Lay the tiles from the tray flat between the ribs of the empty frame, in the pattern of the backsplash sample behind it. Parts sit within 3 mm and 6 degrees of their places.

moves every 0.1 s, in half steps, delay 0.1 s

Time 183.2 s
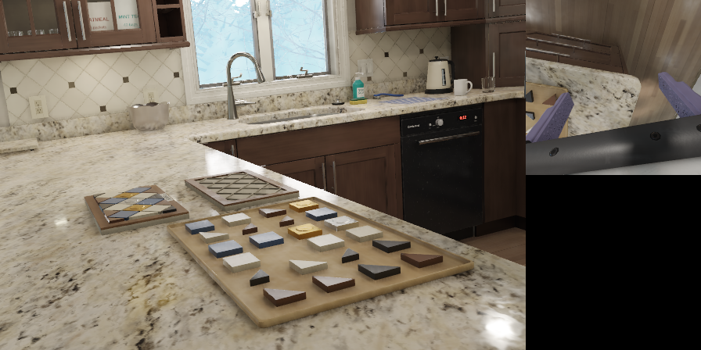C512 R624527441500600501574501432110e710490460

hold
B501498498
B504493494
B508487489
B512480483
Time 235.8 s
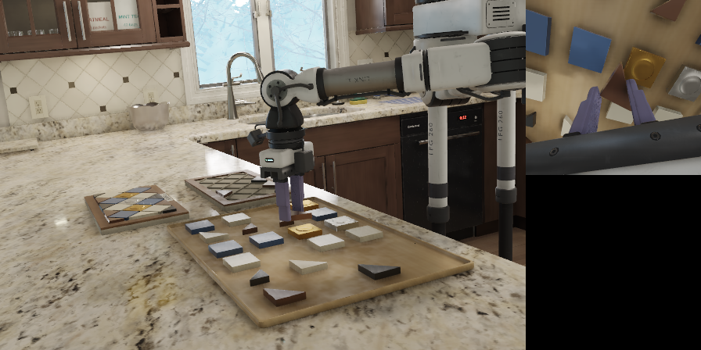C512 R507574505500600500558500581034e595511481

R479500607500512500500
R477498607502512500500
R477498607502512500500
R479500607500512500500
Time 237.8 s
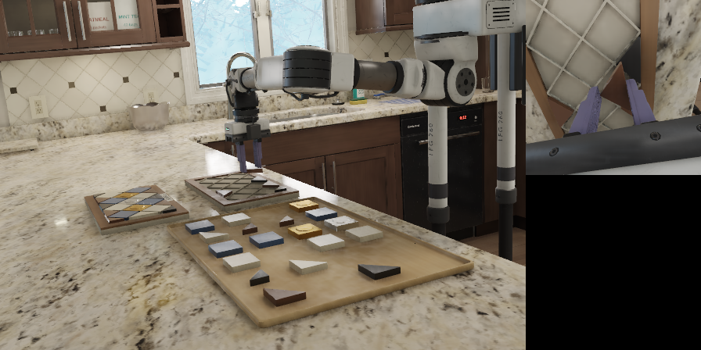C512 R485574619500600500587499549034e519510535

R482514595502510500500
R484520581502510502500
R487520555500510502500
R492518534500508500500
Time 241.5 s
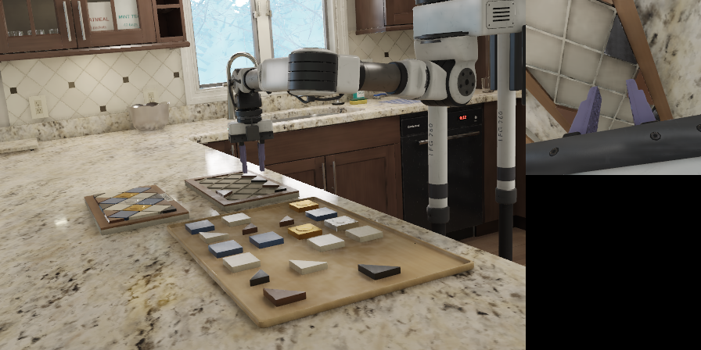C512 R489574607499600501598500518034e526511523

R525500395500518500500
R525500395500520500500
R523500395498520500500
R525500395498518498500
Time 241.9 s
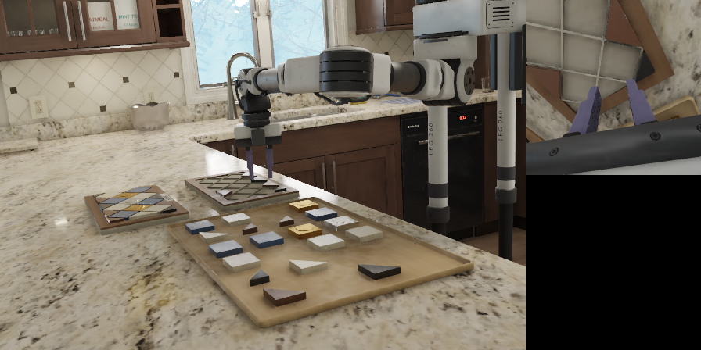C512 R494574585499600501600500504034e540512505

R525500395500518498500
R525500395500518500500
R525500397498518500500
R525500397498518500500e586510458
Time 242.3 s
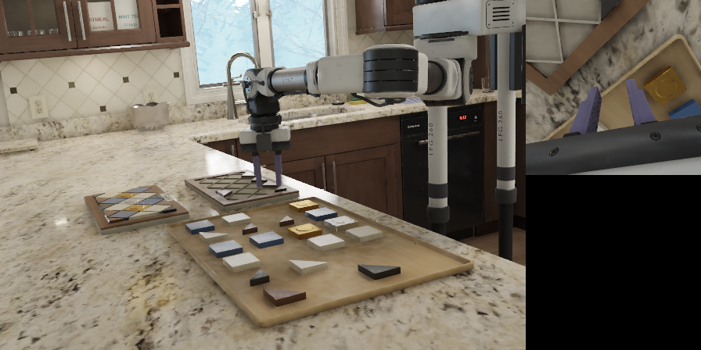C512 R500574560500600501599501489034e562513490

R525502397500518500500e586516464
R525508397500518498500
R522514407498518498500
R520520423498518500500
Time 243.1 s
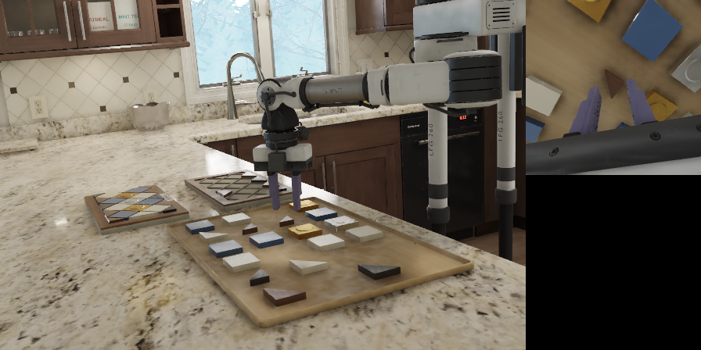C512 R507579528500600501594501466034e586518482

hold
R500512500
R500524500
R502526502
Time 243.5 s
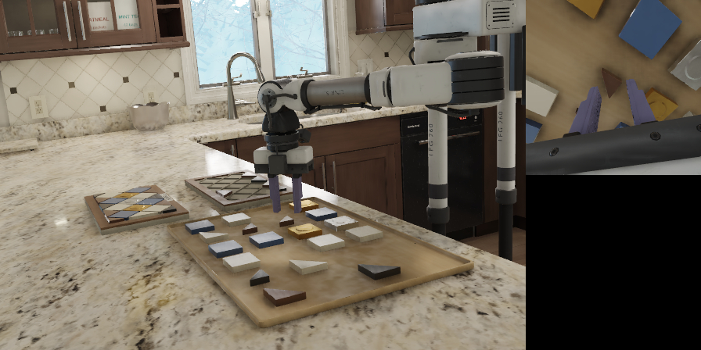C512 R507581527500600501594500466034e586519481

R500520502500500500484
R500514500
R500508500
hold
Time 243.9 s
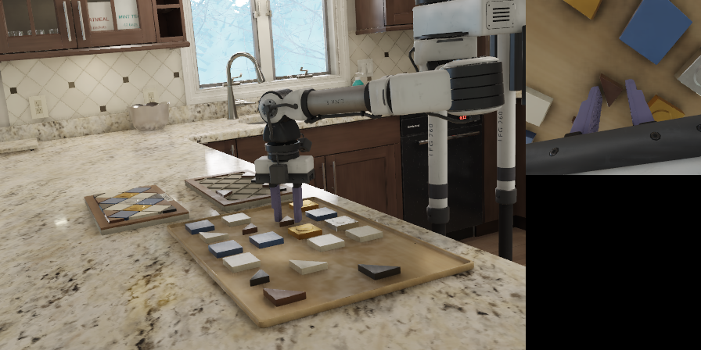C512 R507585527500600501594500466024e586520481

hold
R500502500500500500494
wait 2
R500490500
R500478502500498500500
R497466514500488500500
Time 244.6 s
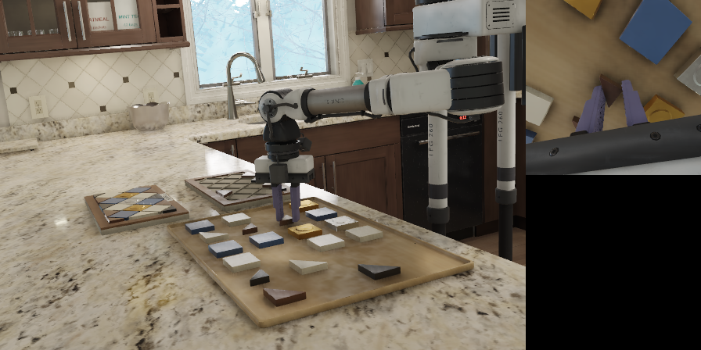C512 R507583528500600501594501466023e586519481

R493460530500478500500
R488466553500472500500
R481474573500468500500
R478484593500466500500
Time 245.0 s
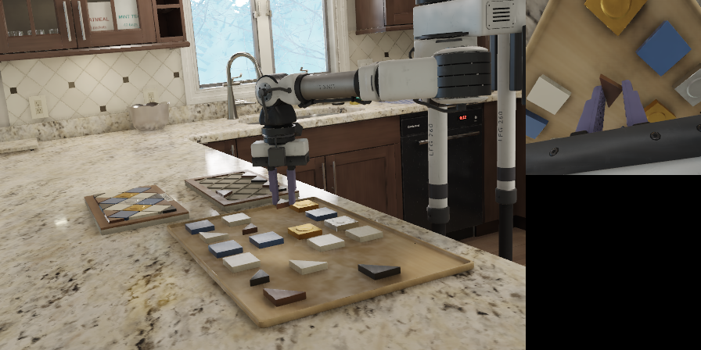C512 R505576538500600500599500485023e578515484

R475492605500466500500
R473498609502466500500
R473500609502466500500
R473500609502466500500
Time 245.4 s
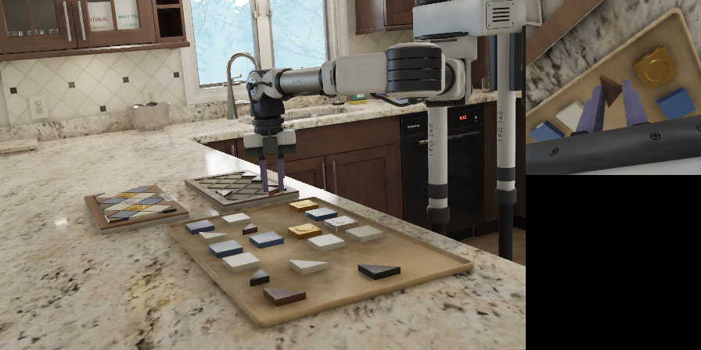C512 R500575560500600500600500510023e559512492

R473500609500466500500e409500558
R473500609500466500500
R473500609500466500500
R475500609502466502500
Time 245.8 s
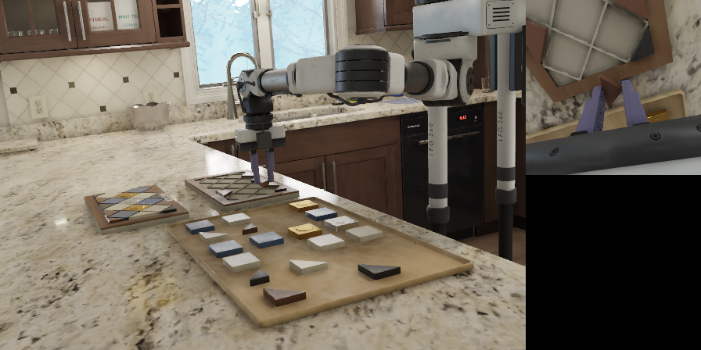C512 R495575581501600500595499531023e544512501

R475500609502466502500
R475500607500464500500
R473500609500464500500
R473500609500466500500
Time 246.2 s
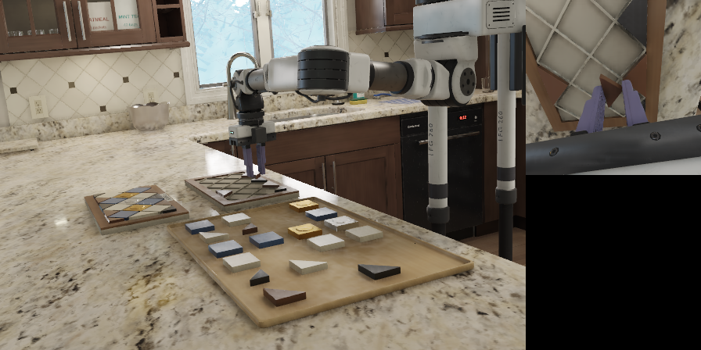C512 R489575607501600500582499557023e525510524

R473500609500466502500
R475500607500466502500
R475502607502466502500
R473502609502466500500
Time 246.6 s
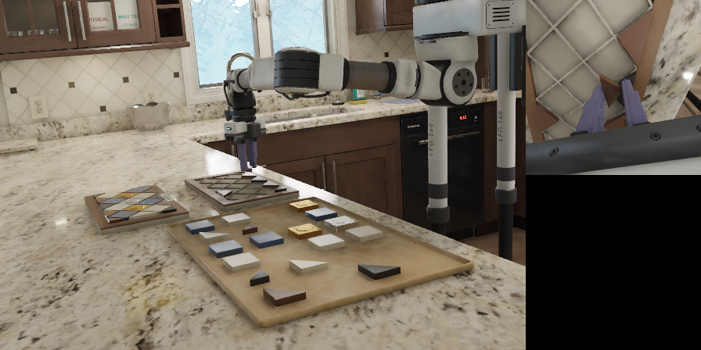C512 R483575630501600500565499576023e516510545

R473506607500466500500
R478510595500466502500
R482514581500468502500
R485516557502474502500
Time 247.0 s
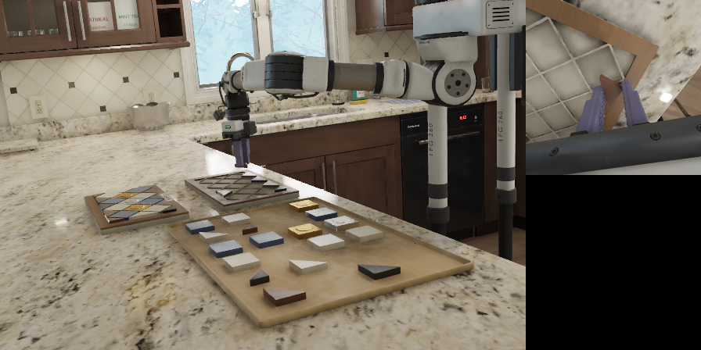C512 R479576650501600500545500589023e512512566

R490516534502480500500
R495508514500488500500
R498502504
hold
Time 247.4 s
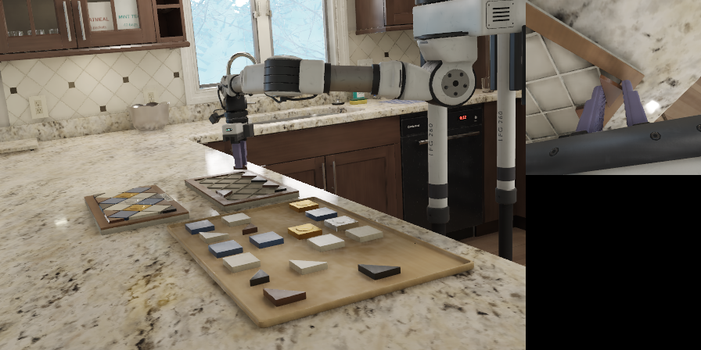C512 R477578655501600500536499593023e512514571

R500500500
R500502500
R500508500
R498514500500498500500
R498516500
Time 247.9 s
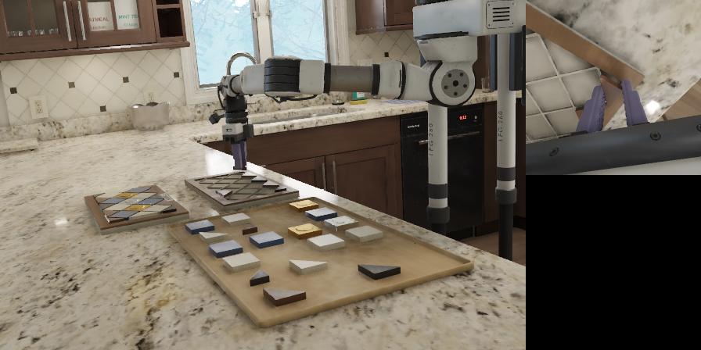C512 R477580655501600500536499593023e512514571

R500514500
R500510500
R500508500
hold
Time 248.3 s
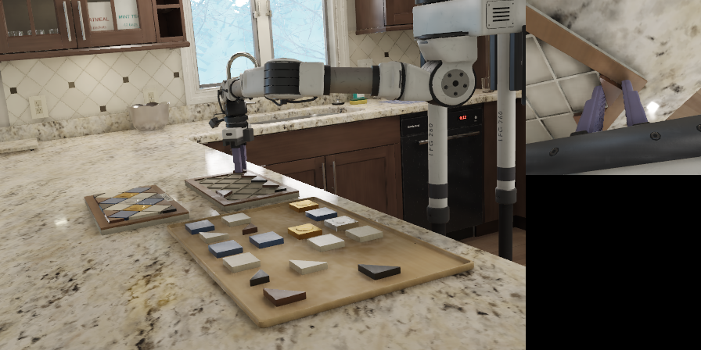C512 R477582655501600500535499594023e512516571

hold
R500502500502500500510
R500502500502500500505
hold
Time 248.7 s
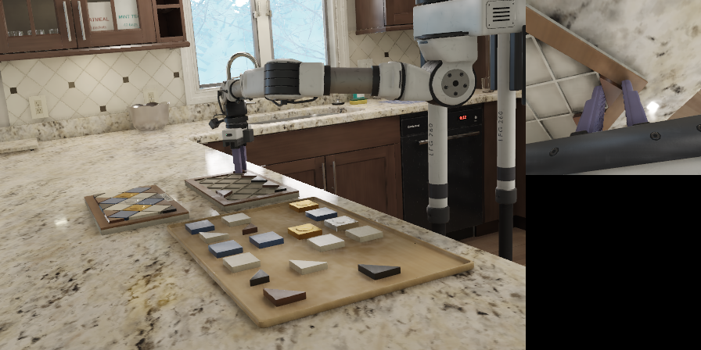C512 R477582655501600501535499594023e512516571

hold
hold
hold
hold
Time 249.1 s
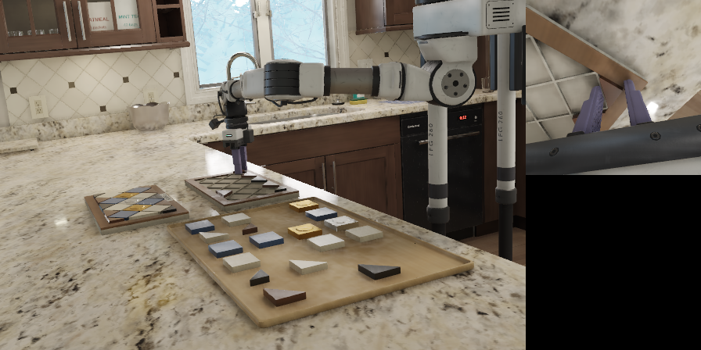C512 R477583655501600501535499594028e511516571

hold
R500490500
R500478496
R501470484
R499468468500500500517
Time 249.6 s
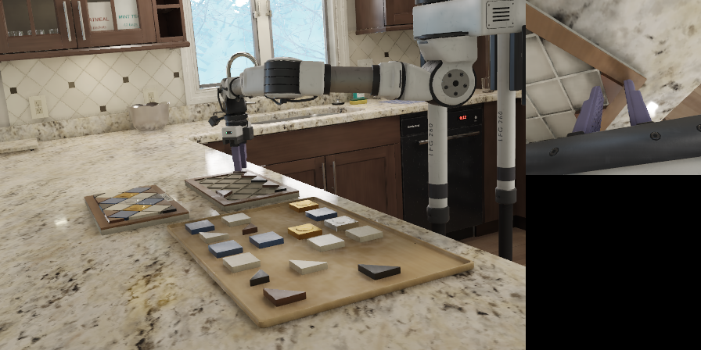C512 R477580654500600501535499594028e512515570

R497472444
R493478424
R494486404
R495494392
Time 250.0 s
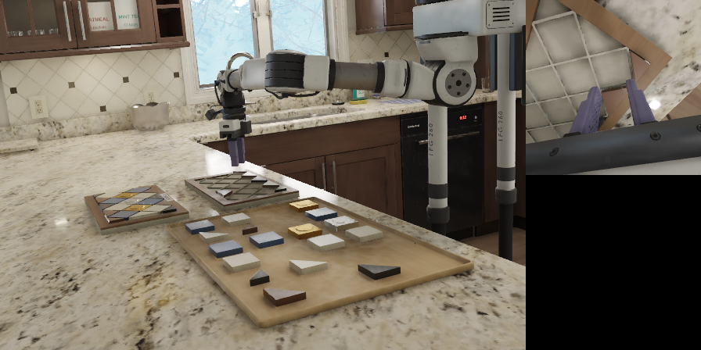C512 R476574641500600501535499594040e513511560

R495498388
R493498388
R493498386
R493500386498500500500
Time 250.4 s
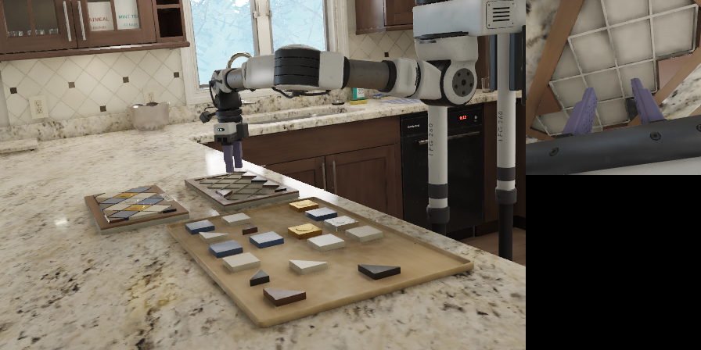C512 R475574617500600501535499594045e518509540

R495500386e540506420
R495500388e544508422
R495502388e547504426
R493500388
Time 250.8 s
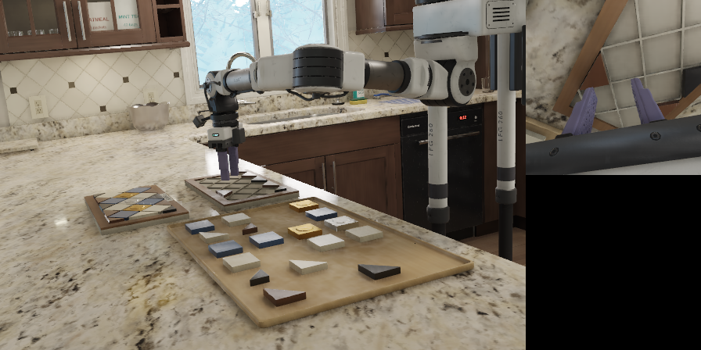C512 R473574590500600501535499594045e529510518

R493500388
R493500386
R493500386
R495500388
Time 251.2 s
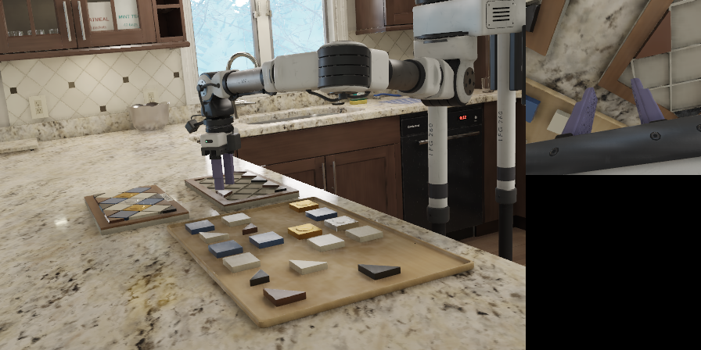C512 R472574566500600501535499594045e540510506

R495500388
R495500388
R493500386
R493502386
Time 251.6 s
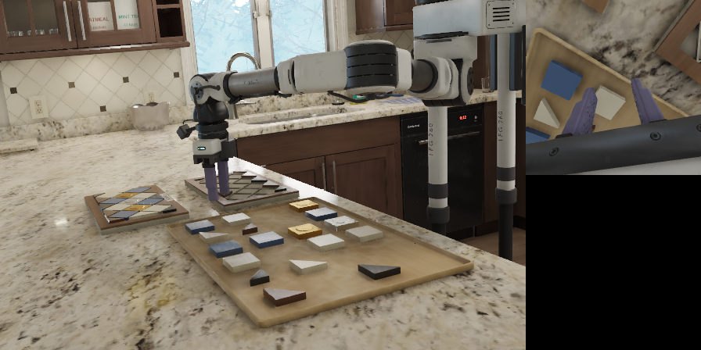C512 R470574542500600501535499593045e550511498

R495504388
R495508390
R497514400
R496518416
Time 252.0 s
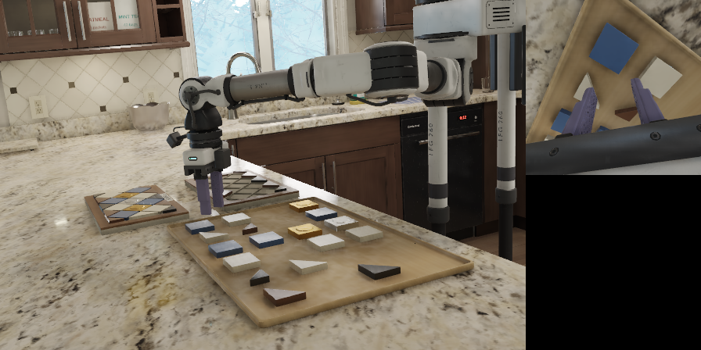C512 R469575519499600501535499593045e556513493

R497520440
R498518464
R499512484
hold
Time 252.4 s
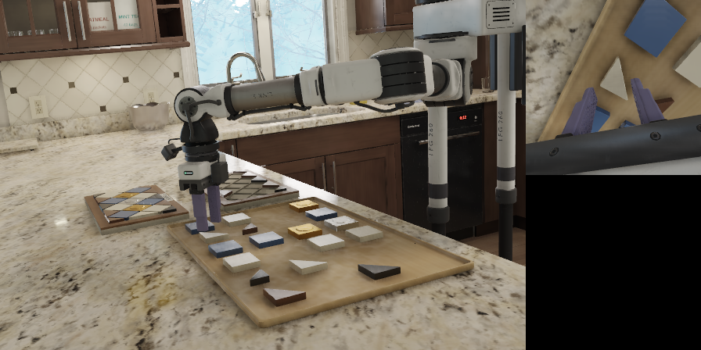C512 R469579510499600501535499594045e558515492

hold
hold
R500512500
R500524502
R500528502
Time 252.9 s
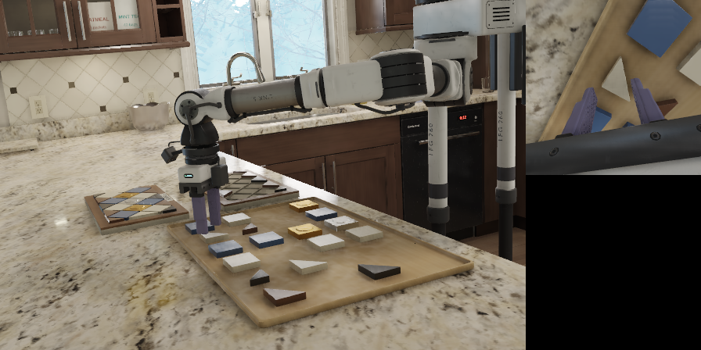C512 R469581510499600501535500594045e558516492

R500520500500500500483
R500512500
R500508500
hold
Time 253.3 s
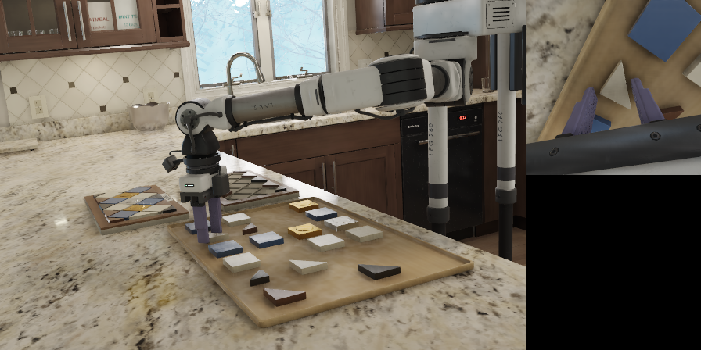C512 R469585510499600501535500594041e557517492

hold
hold
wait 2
R498486500
R498474502
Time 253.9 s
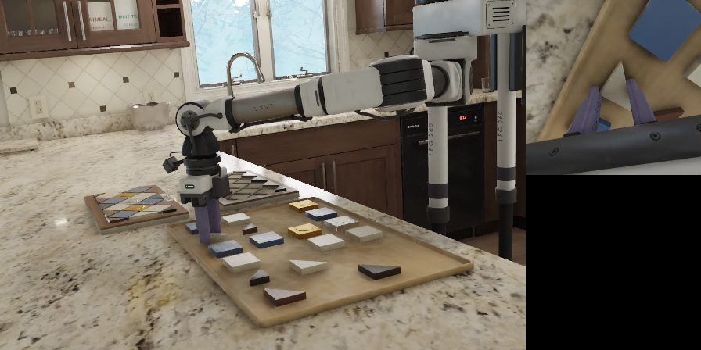C512 R469585510499600501535500594034e557518492

R499464516500494500500
R500462534500490500500
R497464558500486500500
R494474580500484498500
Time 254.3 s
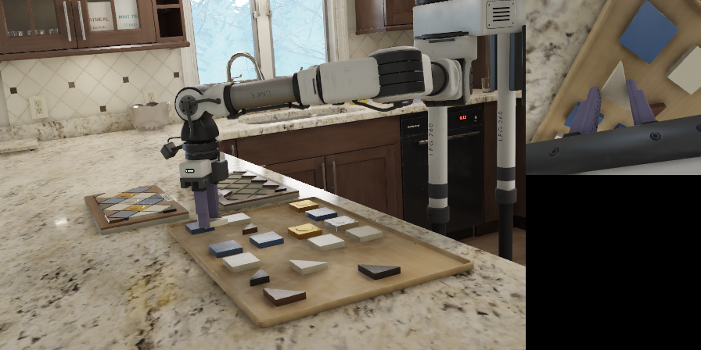C512 R468576517499600500529500596034e556513493

R494484598500482498500
R495492610500482500500
R495496616502484500500
R495498616502484500500
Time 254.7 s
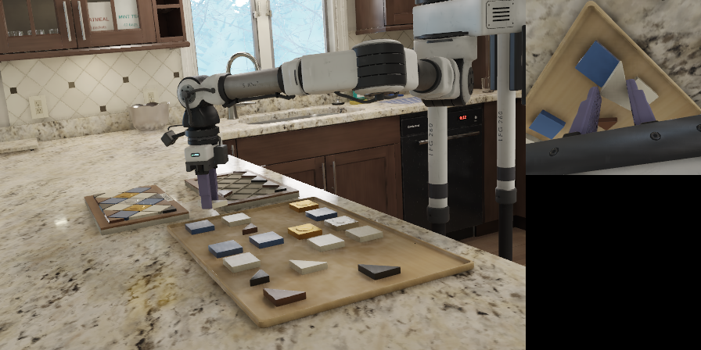C512 R467574539500600501517499599034e548510499

R493500616500482500500e450504540
R495500616500482500500e450502544
R495500616500482500500
R495500616500484500500
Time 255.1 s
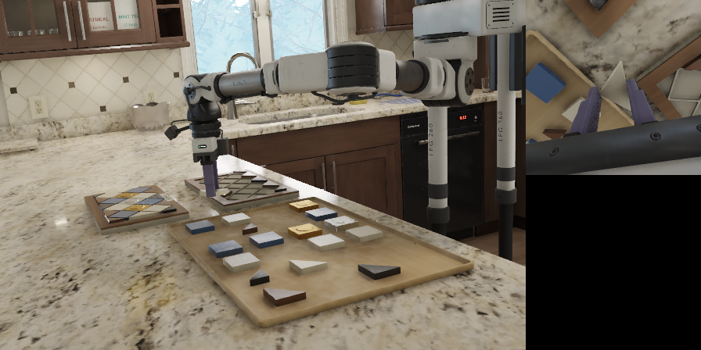C512 R466574561500600501505499600034e540510505

R495500618502484500500
R493500616502482502500
R493500616500482502500
R495498616500482500500
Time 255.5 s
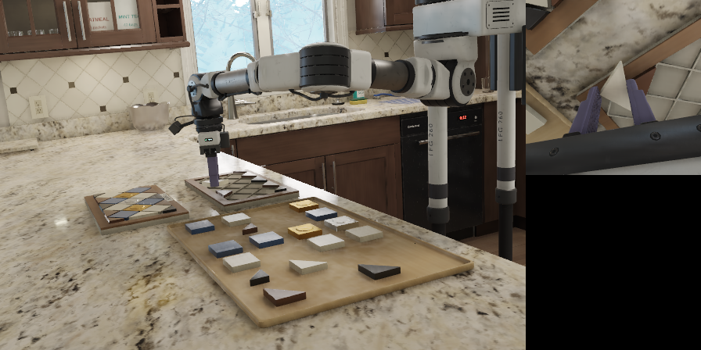C512 R465574588500600501491499600034e527509522

R495498616500484500500
R495500616500484500500
R495500616500482500500
R495502616502482500500
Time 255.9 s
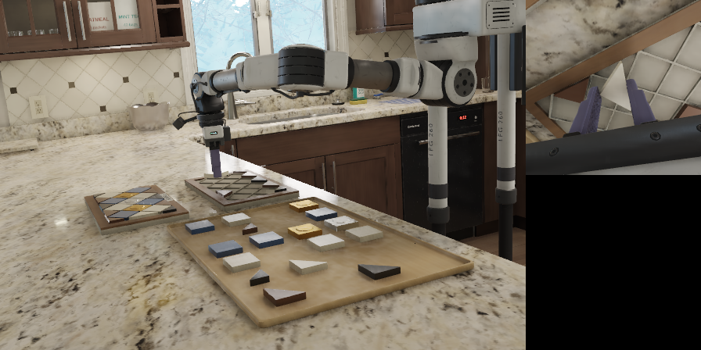C512 R464574613501600500478500598034e518509540

R495504616502484502500
R495506614500484502500
R495510602500482500500
R496518586500482500500
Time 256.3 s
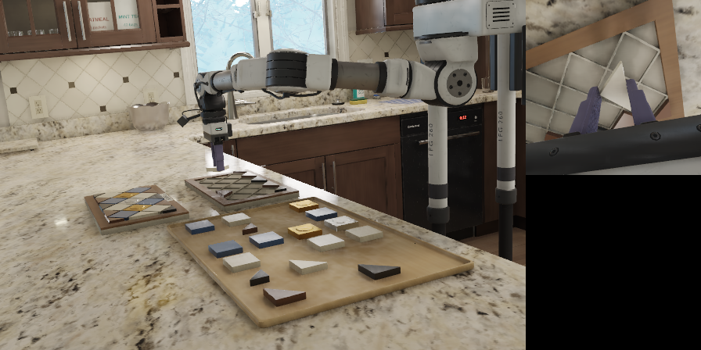C512 R463575634500600501468500595034e513510556

R497520560500486500500
R498518538500490502500
R497510518
hold
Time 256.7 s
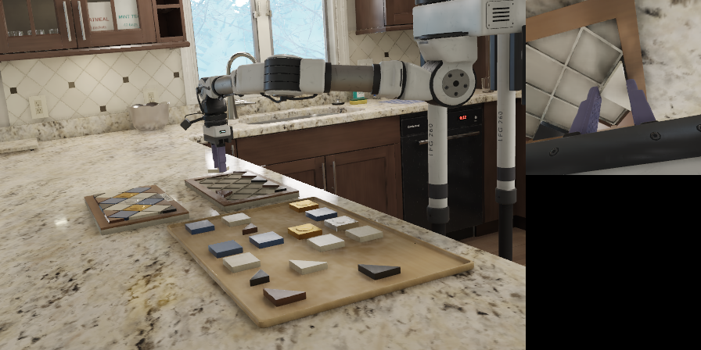C512 R463579646500600501459500591034e512513569

hold
hold
hold
R500508498500498500500
R502514498500496500500
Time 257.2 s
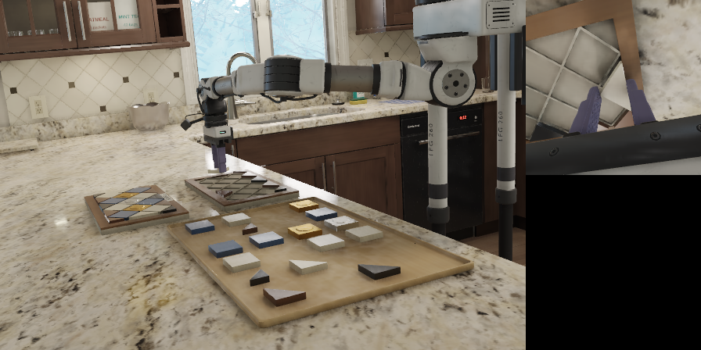C512 R463579646500600501459499591034e512514570

R502516500
R500512500
R500510500
R500506500
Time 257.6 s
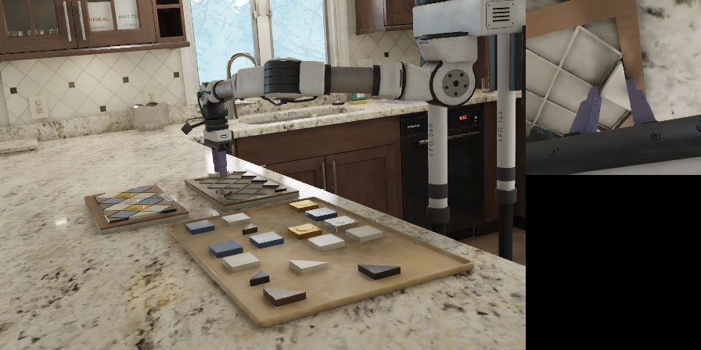C512 R463582646500600501457499591034e512515570

hold
hold
R500502500500500498510
R500502500500500498506
hold
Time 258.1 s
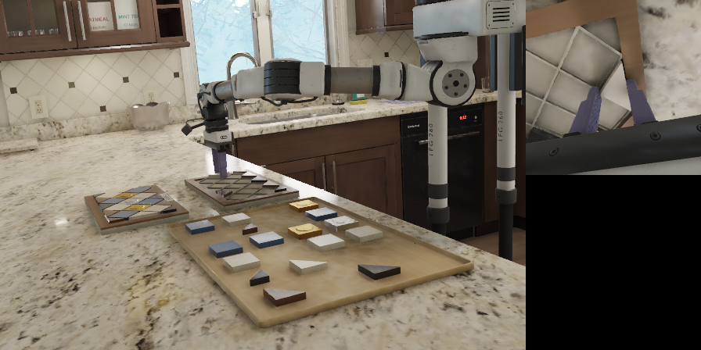C512 R463582646500600501457500590034e512515570

hold
hold
hold
hold
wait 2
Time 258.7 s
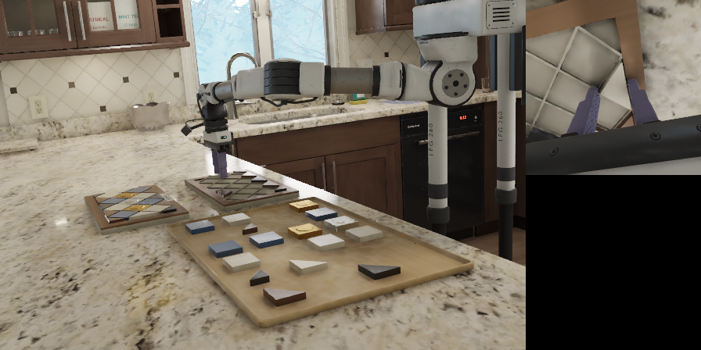C512 R463583646501600501458500591040e512516570

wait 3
R500488500
R500478498
R503470486500510502500
R505468468500522500500
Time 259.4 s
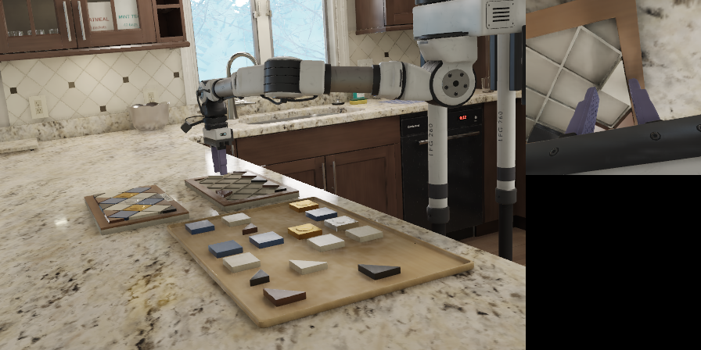C512 R463579645500600501460500592040e512513568

R509470444500532500500
R512478422500536500494
R516488405500536500500
R519492393500536500500
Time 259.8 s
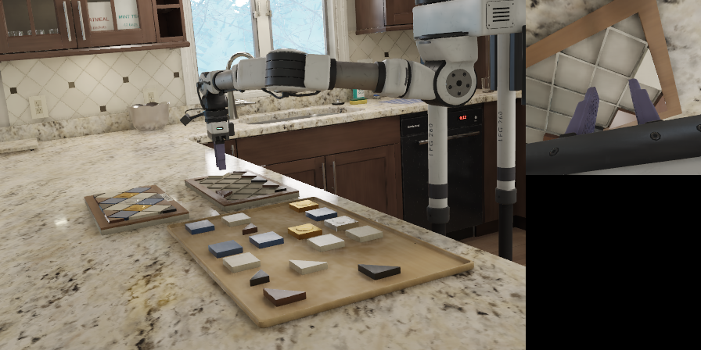C512 R465574633500600501480499598040e513510558

R519496389500538500500
R519498389500538498500
R519500389500536498500
R519500389500536498500e544508408
